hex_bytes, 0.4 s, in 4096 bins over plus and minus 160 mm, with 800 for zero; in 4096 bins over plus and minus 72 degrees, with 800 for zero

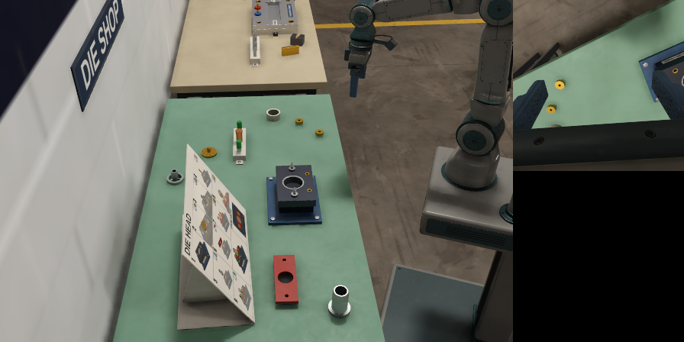R 285 847 1505, 0 100 0, -35 0 -94, 110. Base. Camera 1155, -2 62 79, 100 3 0

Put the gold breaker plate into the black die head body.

800800800800800800000871800810
